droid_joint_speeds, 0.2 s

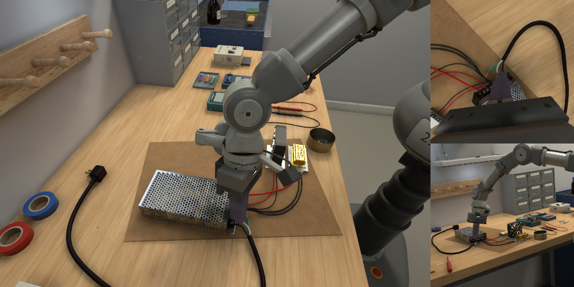R joints 16 69 -3 62 26 46 29, 670 -139 941, 17 23 -96, 87 42 25, 0. Torso joints 266. Camera 835 38 1360, -39 -61 -69, -84 55 -1

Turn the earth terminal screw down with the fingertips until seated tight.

[0.15, 0.36, 0.28, -0.78, -0.55, 0.88, -1.47, 1.00, 0.000]
